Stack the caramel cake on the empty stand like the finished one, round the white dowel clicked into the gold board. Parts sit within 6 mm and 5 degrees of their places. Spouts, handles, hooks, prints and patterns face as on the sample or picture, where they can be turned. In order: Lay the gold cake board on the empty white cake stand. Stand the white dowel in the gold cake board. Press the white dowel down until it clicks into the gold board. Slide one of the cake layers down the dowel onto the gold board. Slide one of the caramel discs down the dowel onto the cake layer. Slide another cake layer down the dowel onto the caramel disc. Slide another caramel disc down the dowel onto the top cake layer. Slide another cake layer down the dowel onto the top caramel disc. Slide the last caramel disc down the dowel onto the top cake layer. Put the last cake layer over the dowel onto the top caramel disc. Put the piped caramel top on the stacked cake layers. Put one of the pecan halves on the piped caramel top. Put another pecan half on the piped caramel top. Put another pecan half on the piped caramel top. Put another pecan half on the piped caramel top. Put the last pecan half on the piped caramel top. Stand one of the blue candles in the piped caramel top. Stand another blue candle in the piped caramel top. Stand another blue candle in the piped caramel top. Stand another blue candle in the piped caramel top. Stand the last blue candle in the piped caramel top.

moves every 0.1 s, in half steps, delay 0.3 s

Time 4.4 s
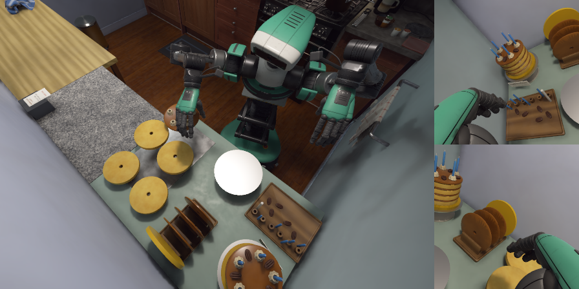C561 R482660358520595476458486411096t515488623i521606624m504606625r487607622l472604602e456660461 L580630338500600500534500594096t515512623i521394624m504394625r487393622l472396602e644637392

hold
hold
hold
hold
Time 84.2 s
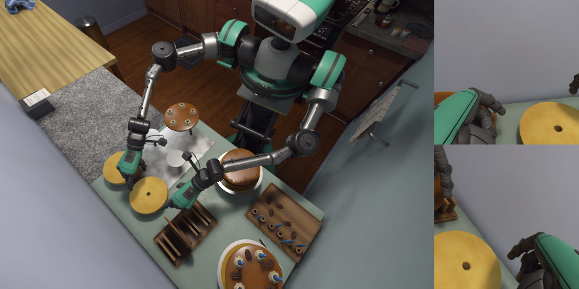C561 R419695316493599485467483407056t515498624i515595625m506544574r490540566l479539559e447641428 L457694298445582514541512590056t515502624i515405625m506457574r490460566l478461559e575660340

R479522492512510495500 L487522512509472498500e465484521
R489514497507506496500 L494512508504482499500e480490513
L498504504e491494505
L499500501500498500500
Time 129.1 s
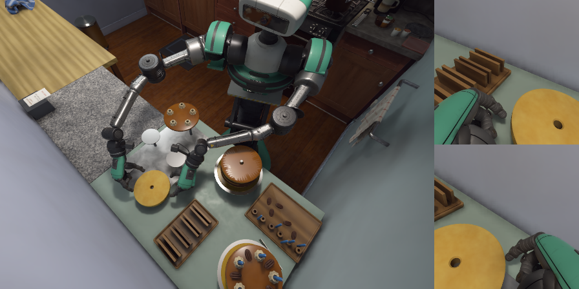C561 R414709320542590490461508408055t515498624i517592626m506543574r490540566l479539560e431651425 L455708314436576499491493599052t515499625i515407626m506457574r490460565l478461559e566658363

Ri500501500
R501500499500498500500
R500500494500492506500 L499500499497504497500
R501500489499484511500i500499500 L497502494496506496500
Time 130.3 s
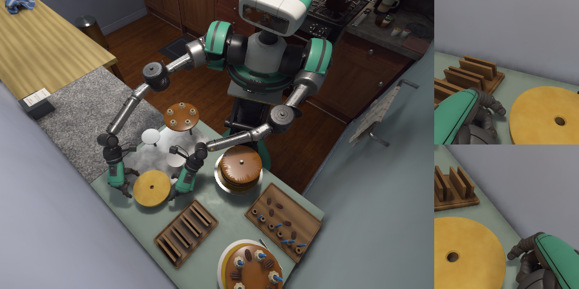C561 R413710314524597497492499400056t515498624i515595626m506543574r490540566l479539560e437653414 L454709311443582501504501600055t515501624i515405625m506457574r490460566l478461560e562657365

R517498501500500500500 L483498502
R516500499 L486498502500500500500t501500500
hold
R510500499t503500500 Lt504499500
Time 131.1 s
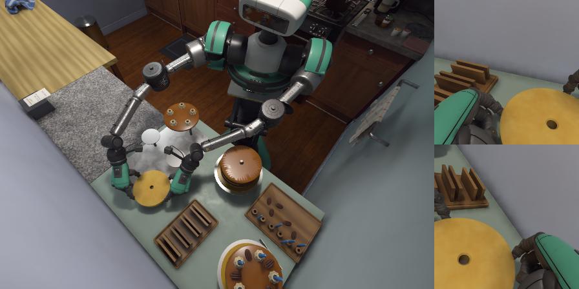C561 R416710313521598497495498400056t512499624i513596625m506543574r490540566l479539560e436653415 L450710310443582501505502600056t512502624i514405625m506457574r490460566l478461560e555657371

R513480499t503500500i502499500m500500499r500500499l500500499 L496480504
R524458500500500500500e488476516 L506456503499504501500t508499501
R540440502500502500500m500500498e482466525 L520436504499506501500e549468450
R556428506499504499500t504500500i502498501e479464533 L538426503501506501500i503499501e567462440
R568430509500506497500 L551430508501508501500t508499500
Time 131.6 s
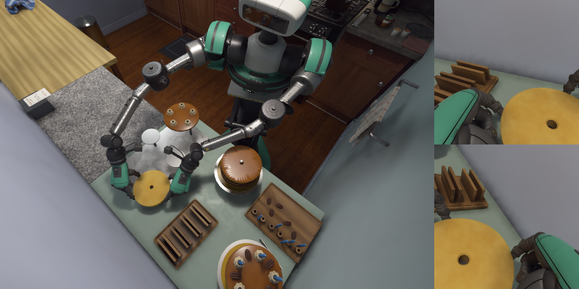C561 R416708313521598497495498400055t512499625i513596625m506543574r490540565l479539559e435651417 L450707310444583501505502600056t512502624i514405625m506457574r490460566l478461560e558656368

R579432512500506497500 L560430510501510501500
R587434516500506497500 L570434512501510501500t504501500i501501500
R597436518500506497500 L580436514501510501500t501501500i500502500m500500499r500500499l501500499e598468460
R605438521501508499500 L588436517500510500500
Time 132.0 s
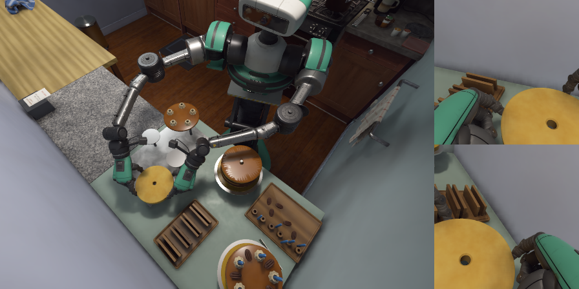C561 R426694314521598496490498400055t511500624i512595625m506543572r490540565l478539559e431644424 L459694311444583503509502600055t514501625i515405626m506457574r490460566l478461560e574649356

R611444524501508499500 L595442519500510500500m500500498
R615448526500508497500 L600448521501510501500
R615454526500508497500e500478500 L600454521501512501500e608480494
R612458525500506500500e503476492 L597458520500512500500e605478502
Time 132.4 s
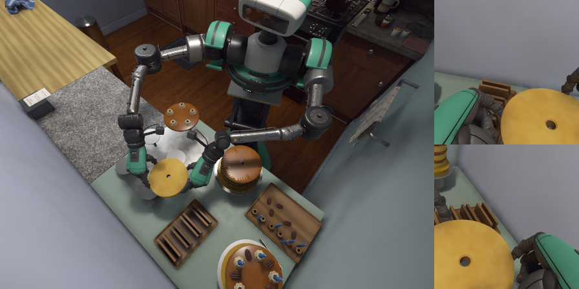C561 R444682318520598495484498401055t511499624i513595625m506543572r490540565l478539559e429639429 L477682313444583506515503599055t512502624i513406626m506457573r490460565l479461559e595643350

R611464524500506500500e506480483 L595464522500510500500e601484511
R609472522500506497500e508484476 L595470522501508501500e600490518
R609474522500506497500 L595474522503508500500
R611480524501504499500 L595480522503508500500
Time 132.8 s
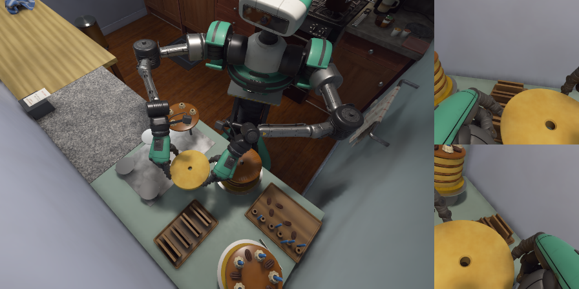C561 R466673323520598493479497402055t511499624i513595625m506543572r490540565l478539559e429636429 L498673317445583510522503598055t511502624i513406626m506457572r490460565l479461559e617640350

R611482524501504499500 L595484522500508500500
R608492524500504497500 L595492522500508500500
R604500519e526484452 L590500521
R597506518500502500500 L583506520501506501500
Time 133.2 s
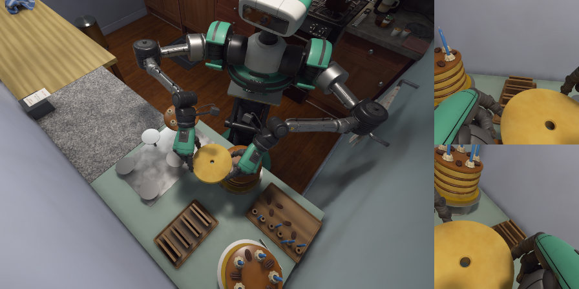C561 R487669328520598492474498403055t511499624i513595625m506543572r490540565l478539559e432633422 L518669320445582513526502597055t511502624i513406626m506457572r490460565l479461559e637639356

R576510512 L563510516
R552512507 L540512512
R527508503 L515508511
hold
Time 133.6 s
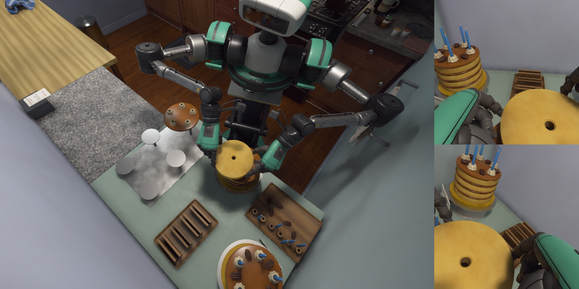C561 R506669332520598491471497404055t511499624i513594625m506543572r490540565l478539559e437630413 L537669324445582514529502596055t511502624i513406625m506457572r490460565l479461559e653641367

hold
L495498507
R508498500 L497500506e500492500
R507504502 L498506507
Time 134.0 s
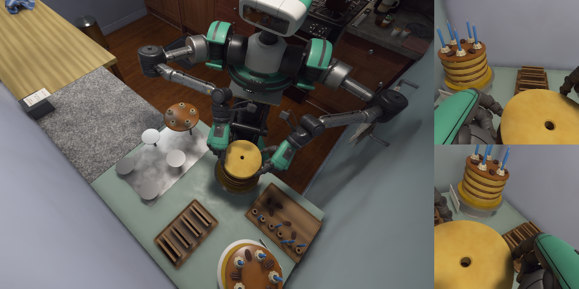C561 R510671333520598492471498404054t511499624i513594626m506543572r490540565l478539559e439630411 L541671324445582515529502596055t511502624i513406625m506457572r490460565l479461559e655641369

R506512503 L500514508
R504524504 L498524510
R501528504r500500499 L500528506r500500499l500500499
R493522504t503499500i502501500 L508522500i502499500
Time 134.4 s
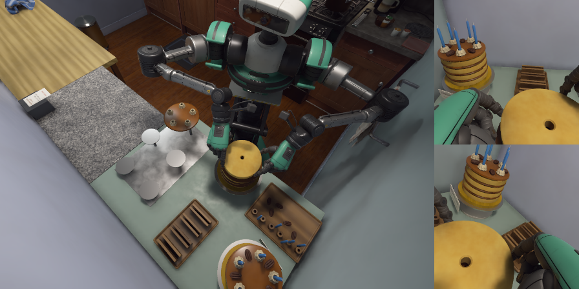C561 R510672333520598492471498404054t511500624i513594626m506543572r490540565l478539559e438631411 L541672324445582515529502596055t511502624i513406626m506457572r490460565l479461559e656641369

R483510505t503497500i502502500m500500501r500500501 L517510495t503502500i502497500m500500501r500500501l500500501
R477502505t501496500i501503500m500500502l500500501 L522502494t502503500i501496500m500500502
R478500506t501497500 L520500495
R487500504i500502500 L513500496
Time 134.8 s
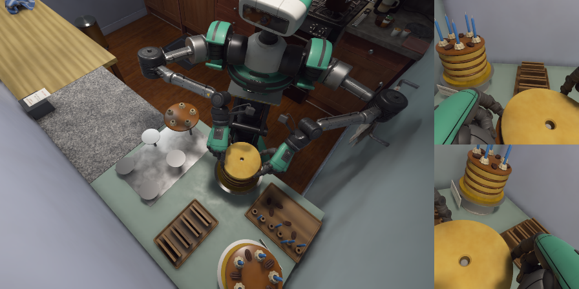C561 R509676334520598492472498404055t514499624i514595626m506543572r490540564l478539559e437633413 L542676324445582515530502595056t514502624i514406626m506457572r490460564l479461558e657642371

hold
hold
hold
R494486503 L506486500
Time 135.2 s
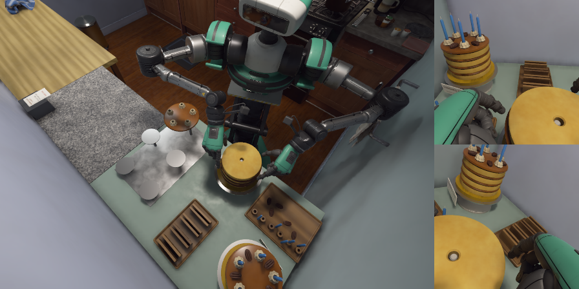C561 R506676335520598492472498404060t515496624i515598626m506543574r490540566l478539559e436634415 L545676324445582515530502595060t515505624i515402626m506457574r490460566l479461559e659642372

R484472506 L510470499
R472458514500498497500 L507456505500498497500
R461452525500496494500t500503500i500498500e476488551 L494452517499498496500t500497500i500502500
R443462541499496493500t500505501i500496501e466494579 L463458539498496491500t500495501i500504501
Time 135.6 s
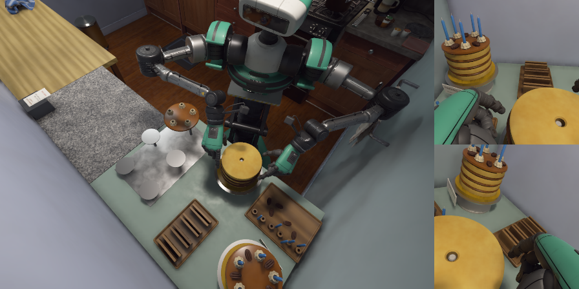C561 R504674335520598492472498404061t515496624i515599626m506543574r490540566l478539559e435633417 L546674323445582515530502595060t515505624i515402626m506457574r490460566l479461559e659641373

R429478556498494491500t500514502i500487502m500500498r500501498l501500498 L435472562498496489500t500485502i500514502m500500498r500500498l500500498
R422492565499494490500t499500500i500499500m500501500r500500501l501500500 L417486575496496490500t500498500i500501500m500499500r500500501l501500500e433478444
R419496568500494492500t500508500i500494500m500500499r500500499l501500499 L413492579498496491500t500491500i500508500m500500498r500500499l500500499e421474442
R420502570502494493500t501515499i501487500m500500497r500500497l500501498 L415498579499496493500t501484500i501515500m500500497r500500497l500500497e409474445
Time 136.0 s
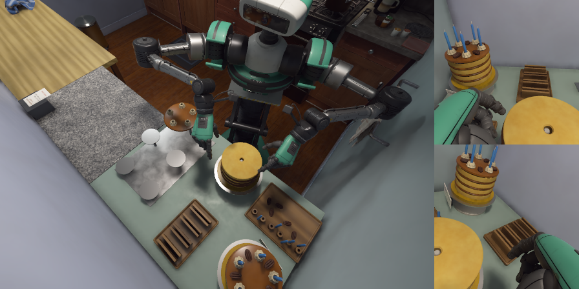C561 R494667343525596492475498403052t515501625i515593627m506543574r490540565l478539559e429633432 L540666330449585513527502596052t515499625i515408627m506457574r490460565l479461559e654638368

R423506570500494494500t500495499i500504499m500500501r500500501l500500501 L418502579499496493500t500506499i500495499m500500501r500500501l500500501
R426508567499496493500 L421506577499496493500r500500502
R425510566499496493500r500500502l500500502 L423510575499496493500r500500502l500500502
R425512566500496494500 L421512577497496494500e378482473
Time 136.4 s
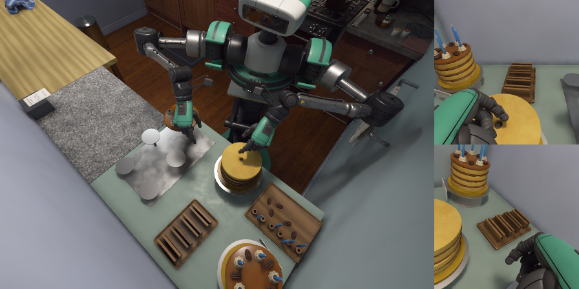C561 R477667357531595492479499402037t516512625i515584627m506544572r490540564l479539558e425637457 L523665346454588510524502597035t516487626i515419627m506456571r490460564l478461557e636633356

R424514568500496494500 L420514578497496494500e372478484
R423518570500496494500 L418516579499496493500e364482496
R421520571499494493500e541522581 L417518581499496493500l501500500e362486509
R421524571499494493500 L418526582499496493500e362490523
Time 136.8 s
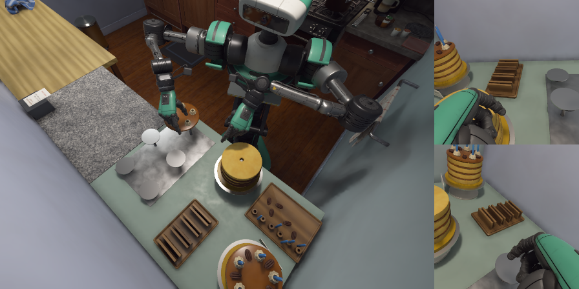C561 R462669371535593492481499402056t515498624i515595626m506544575r490540566l479539560e430641480 L506668362458590508521502598056t515501624i515405626m506456574r490460566l478461559e611630350

R424528568499494493500 L421532580498496491500e370498532
R436532561499496493500 L431534570498494491500e389502536
R452528546497496494500 L448530555499494493500
R475520526 L472520531
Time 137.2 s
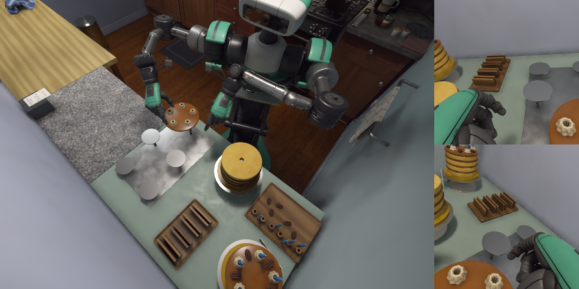C561 R446674385540591493484499401056t515498624i515595626m506544575r490540566l479539560e439646495 L489674378463593505518502598056t515502624i515405626m506456574r490460566l479461559e583628353

R492508510
hold
R503498497 L503498497
hold
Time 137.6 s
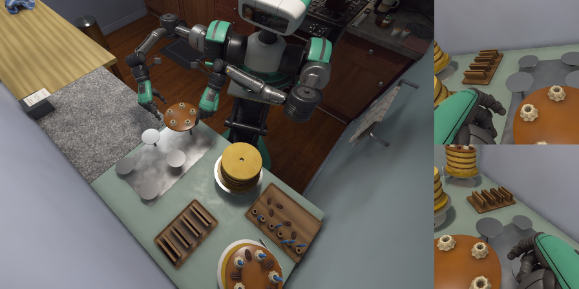C561 R439679392543590492486498401056t515498624i515595626m506544575r490540566l479539560e442647500 L482678386466594504515502599056t515502624i515405626m506456574r490460566l479461559e571629358

hold
R499514501501500499500 L499514501
R500528500 L499528501
R503538500 L497538500500502500500
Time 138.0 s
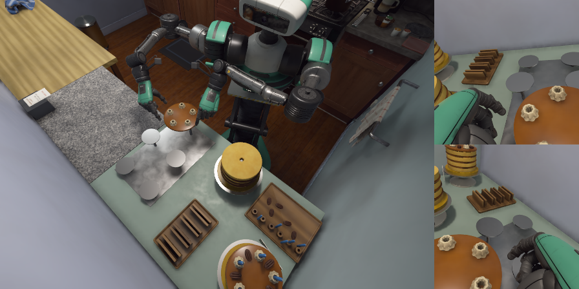C561 R439679392543590492486498401056t515498624i515595626m506544575r490540566l479539560e442647499 L482678385466594504516502599056t515502624i515405626m506456574r490460566l479461559e571629358

R507536499 L493538501e496526498
R513524499 L487526504e489532502
R517508498 L483510505e486528505
R517502498 L484500503
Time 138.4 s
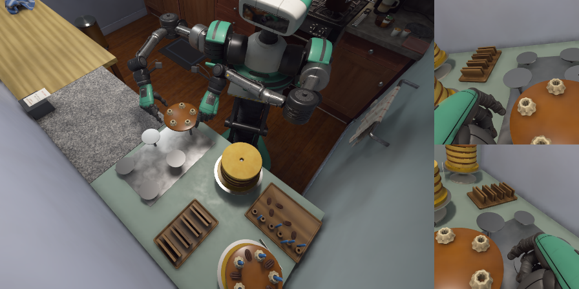C561 R440685392544590493486499401056t515498624i515595626m506544575r490540566l479539560e443647500 L481685385466594504516502599056t515502624i515405626m506456574r490460566l479461559e570632358

R514498498 L486496502
L491498502
Rt503501500i502499500 Li502500500
R507500499i503499500 Lt504499500i503500500
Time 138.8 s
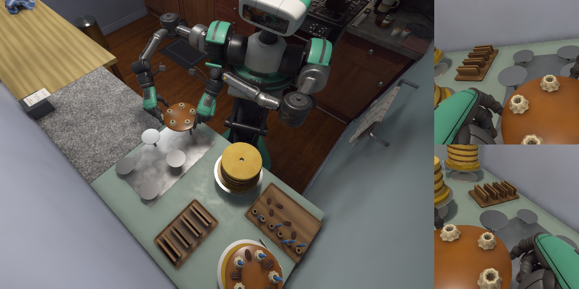C561 R442687391543590493486499401057t513498624i513596625m506544575r490540566l479539560e443647500 L478686386466594504516502599057t512502624i513405625m506456574r490460566l479461559e568636359

Rt505501500 Lt505499500i504500500
R507498499t505501501i504499501 L497496503
R506490500t506501501 L499488501t506500501i504501501
R509478498i504499501 L500476497t506500501
R522462486500504500500t506501501i504498501 L512460481500506503500t507500501i504502501
R540450469500508500500t506501501 L529450463500510503500
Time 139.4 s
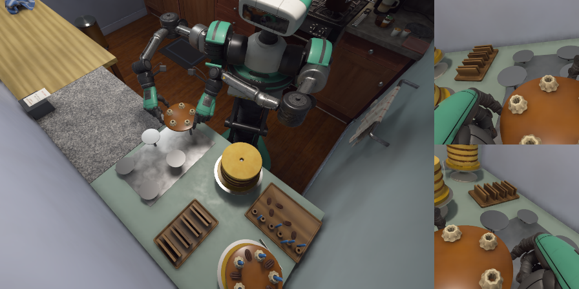C561 R442686391543590493486499401057t512498624i513596625m506544575r490540566l479539560e443647500 L478686386467594504516501599056t512501624i513404625m506456574r490460566l479461559e568636359

R562448452500510500500t507501500i504498500 L547446441500512503500t507499501
R577452439501510499500t504501500i502499500m500500499e463492453 L560450427500514500500i504501500
R586458431500510497500t502501500i500499500r500500499l500500499 L569456418500514500500
R589462428499510499500m500500498 L574462417501512501500t505500500i503502500e623492475
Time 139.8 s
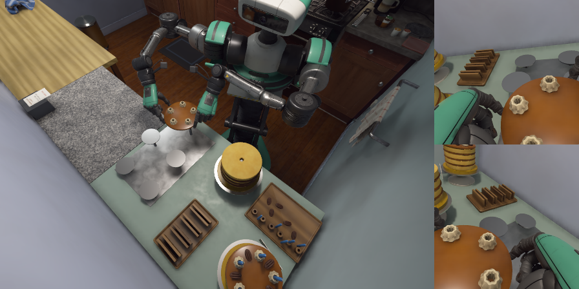C561 R446679387542590491481499402057t513498625i515595626m506544575r490540566l479539560e440645497 L482679381466594505520502598056t514502624i515405625m506456574r490460566l479461559e578633354

R591470428499510499500i501499501 L575470419501512501500t501500500i500502501m500500499e624498485
R590474429499510499500 L575472419499512501500r500500499l500500499e618502496
R588478431499510499500t505500501 L575476422499512501500i500501500e613504506
R587482432500510500500 L573480423500512500500i502501500m500500499
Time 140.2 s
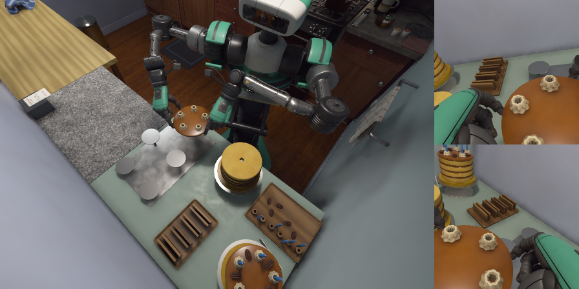C561 R462671373542590488474499404057t511498624i513595625m506544573r490540565l478539559e432642483 L498671364467594508528501596057t515503625i515406625m506456574r490460566l479461559e602632349

R587486432500510500500t505501500 L575484424500512500500
R588488431499510499500 L575488422501512501500
R591492431499510499500r500500499 L576490420500514503500
R593494432497512500500 L578496419499514501500
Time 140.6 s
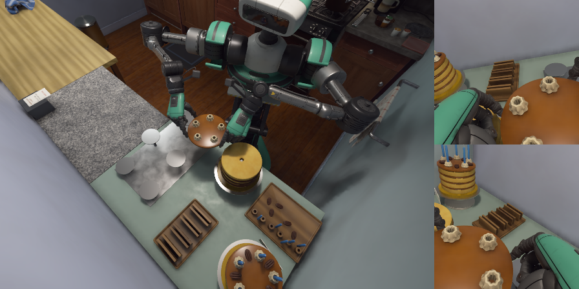C561 R479667359541590485467500406057t511498624i513595625m506544572r490540565l478539559e425638460 L513667348468594511535501594057t512503624i513406625m506456573r490460565l479461558e624634352

R592502435497514500500e526480368 L576502423499516501500e572514535
R588508442499516499500e537480377 L570508428499516501500e559508533
R572512457499514499500 L554512446499516501500
R551512473499510499500 L534512463499514501500
